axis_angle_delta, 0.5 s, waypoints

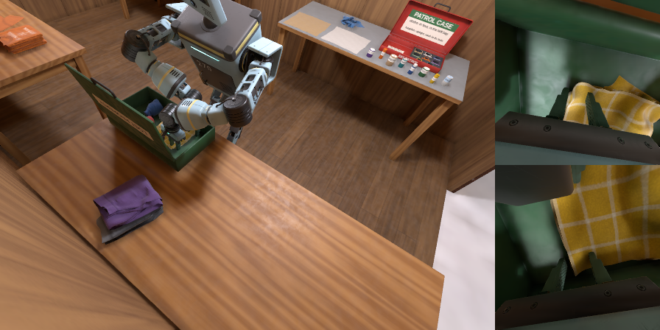R 359 76 21, 4 -3 -100, 1 -100 3, 42. L 485 72 21, 1 -4 -100, -4 -100 4, 32. Base. Camera 959 709 941, -53 -25 -81, -56 82 11

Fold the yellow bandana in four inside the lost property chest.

right position: 0.1 -0.1 -0.2; rotation: -0.87 0.13 -0.48 1.1; gripper: 2.5
left position: 0.0 -0.1 -0.3; rotation: -0.87 0.13 -0.48 1.0; gripper: 2.2
base: 0.0 0.0 0.0
